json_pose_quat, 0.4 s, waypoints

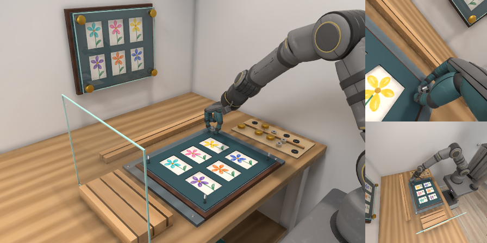R 575 -103 34, 0 0 -100, 100 0 0, 8, tips 12 24 104, 13 51 106, 6 38 53. Base. Camera 7 580 511, 64 -62 -45, -68 -73 2
{"arm": {"position": [0.575, -0.103, 0.034], "rotation": [0.002, 0.706, 0.708, 0.001], "gripper": 0.008, "thumb": [0.012, 0.024, 0.104], "index": [0.013, 0.051, 0.106], "middle": [0.006, 0.038, 0.053]}, "base": [0.000, 0.000, 0.000]}

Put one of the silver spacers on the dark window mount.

{"arm": {"position": [0.574, -0.103, 0.054], "gripper": 0.016, "thumb": [0.013, 0.019, 0.104], "index": [0.013, 0.059, 0.106], "middle": [0.006, 0.037, 0.057]}}
